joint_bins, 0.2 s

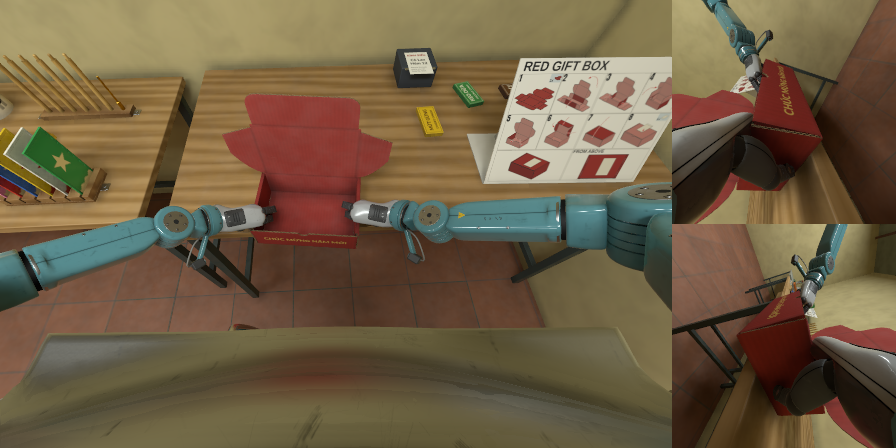R joints 59 35 -107 89 -46 -14 72, 461 -62 27, 56 14 -81, 9 97 23, 4, tips 15 42 120, 21 59 123, 4 62 125. L joints 38 51 -77 90 113 -7 -102, 454 184 19, 54 -10 -84, -13 97 -20, 4, tips 11 -39 123, 21 -55 123, 4 -60 125. Torso joints 378. Base. Head -1 62. Camera 106 -2 635, 47 0 -88, -1 -100 0

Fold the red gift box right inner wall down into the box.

123 128 133 125 123 130 129 0 128 130 128 128 128 128 128 129 129 128 128 128 128 128 128 128 0 128 128 128 128 128 128 128 128 128 128 128 128 128 128 128
